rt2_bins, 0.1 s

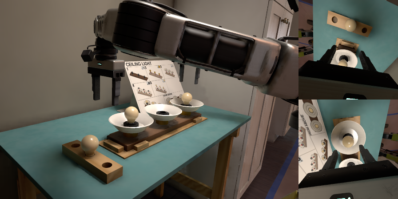R 537 -226 200, 0 0 -100, -99 -12 0, 66. L 530 278 191, -1 1 -100, 100 7 0, 72. Base. Camera 10 693 367, 62 -74 -25, -76 -65 6

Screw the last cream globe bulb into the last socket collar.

0 128 128 128 128 128 128 102 127 139 121 128 128 164 88 128 128 128
